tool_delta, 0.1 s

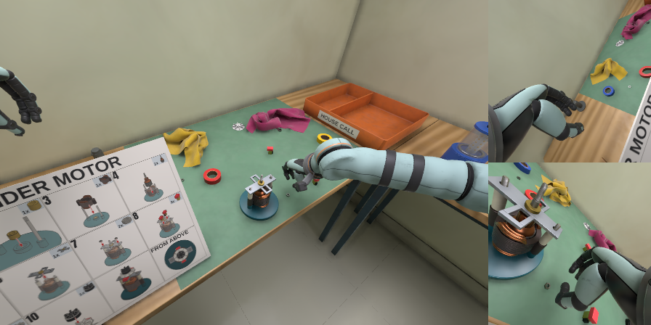R 149 462 401, 0 100 0, -40 0 92, 12, tips 14 22 90, 14 57 92, 5 37 62. L -344 180 276, 0 100 0, 22 0 -98, 23, tips 13 -22 104, 20 -57 105, 5 -57 106. Base. Camera 507, 1 69 73, 100 -2 0

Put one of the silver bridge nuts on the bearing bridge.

R501499501500500498501t500499500i500500500m500500499 L500500500500500500499i500500500m500500500 B500500500
